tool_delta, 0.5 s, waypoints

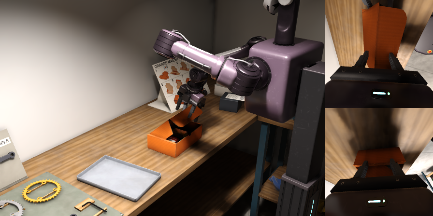R 147 835 1753, -22 93 -31, 82 0 -57, 64. L 107 733 1616, -28 94 18, 78 33 -54, 61. Base. Camera 1770, 0 41 91, 100 -1 0

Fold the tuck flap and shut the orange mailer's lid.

R503501506500501500501 L504505543501500499499 B500500500
